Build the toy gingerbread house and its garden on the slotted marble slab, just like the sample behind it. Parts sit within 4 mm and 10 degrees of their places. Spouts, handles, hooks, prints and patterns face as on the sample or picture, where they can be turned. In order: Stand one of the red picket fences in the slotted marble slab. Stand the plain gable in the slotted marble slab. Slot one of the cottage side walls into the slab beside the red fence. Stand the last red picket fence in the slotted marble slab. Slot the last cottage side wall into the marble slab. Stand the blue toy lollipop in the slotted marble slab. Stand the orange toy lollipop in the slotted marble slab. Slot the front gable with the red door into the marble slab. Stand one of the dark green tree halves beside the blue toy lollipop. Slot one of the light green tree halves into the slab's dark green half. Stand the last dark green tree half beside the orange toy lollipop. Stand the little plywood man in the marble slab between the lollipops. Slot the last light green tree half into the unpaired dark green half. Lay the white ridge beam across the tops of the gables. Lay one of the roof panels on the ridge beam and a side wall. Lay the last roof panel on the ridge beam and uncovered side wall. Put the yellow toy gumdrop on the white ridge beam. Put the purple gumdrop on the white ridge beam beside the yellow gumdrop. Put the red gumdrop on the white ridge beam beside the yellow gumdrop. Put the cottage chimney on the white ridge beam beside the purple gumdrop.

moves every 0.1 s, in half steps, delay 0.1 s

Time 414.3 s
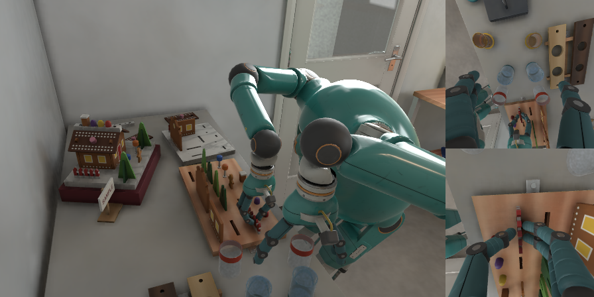C530 R528654420496600498406495466007t500487645i512511647m488511647e519579493 L540614351499600501401499490126t500575645i512426647m488426647e609582349

Rt500504500i500495500m500495500
Rt500499500i500497500m500497500
Rt500503498i500497498m500497498
Rt500508496i500494497m500494497
Rt500512495i500493496m500493496
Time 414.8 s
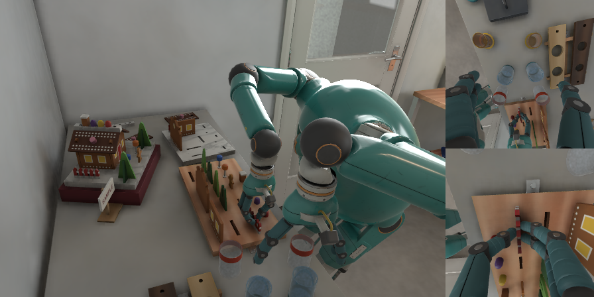C530 R528654420496600498406495466003t500487645i512508647m488508647e519579493 L540614351499600501401499490126t500575645i512426647m488426647e609582349

Rt500511496
R500488500
R500474500m500493497
R498452504500504500500t500509496i500492497
R493436513500510500500
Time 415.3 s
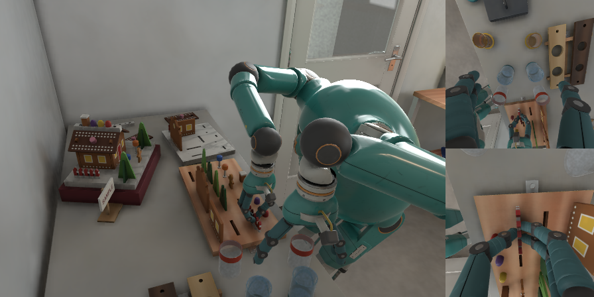C530 R528649420496600498406495467001t500489645i512508646m488508646e519576494 L540614351499600501401499490126t500575645i512426647m488426647e609582349

R481428535500518500500
R471428556500526500500e485448555
R462442571500532500500e480452571
R459458581500536500500e477462576
R457474585502538498500e477472580
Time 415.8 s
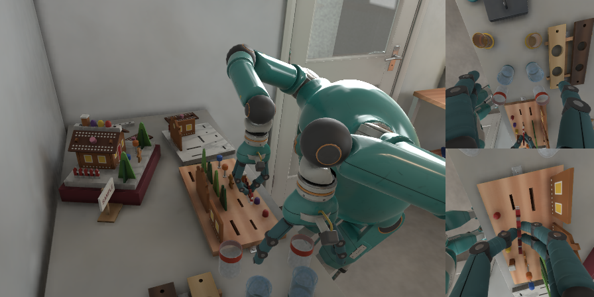C530 R521633433495600499401495488001t500489645i512508646m488508646e514564510 L540614351499600501401499490126t500575645i512426647m488426647e609582349

R457480585502538498500
R457488585500536500500
R457492585500536500500
R457492585502538500500
R457492583502538500500e500486576
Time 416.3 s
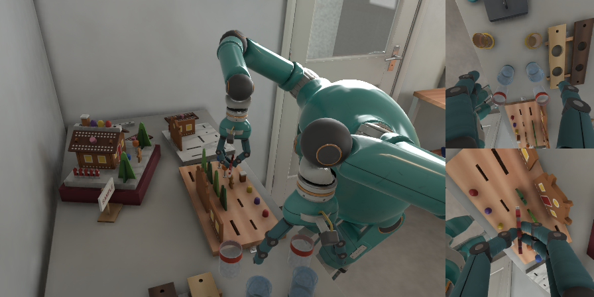C530 R508628458495600501404495527001t500489645i512508646m488508646e510560532 L540614351499600501401499490126t500575645i512426647m488426647e609582349

R457492583500538500500e504486577
R457492585500538500500
R457492585502536500500
R457494585502536500500
R457496583500536500500
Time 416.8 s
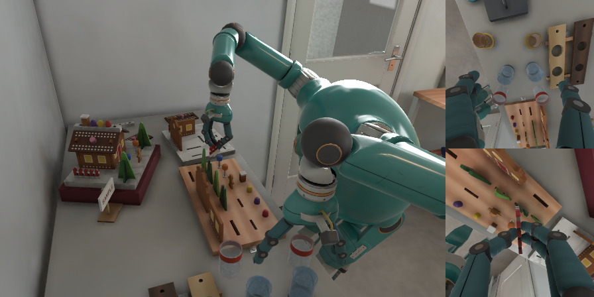C530 R496626481496600503419495558001t500489645i512508646m488508646e511559553 L540614351499600501401499490126t500575645i512426647m488426647e609582349

R457500583500538500500e514502567
R455512584502538500500e515506561
R457522583502536500500e511514557
R459544577500534500500e506524551
R466562567500530500500e502528542
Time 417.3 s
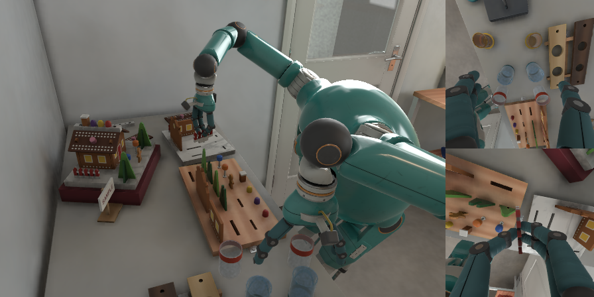C530 R484631503497600503443495582001t500489645i512508646m488508646e514562570 L540614351499600501401499490126t500575645i512426647m488426647e609582349

R476578550502524500500e496532528
R486578529500516500500e491530513
R493562511500508500500
R498542504500504500500
R500522500
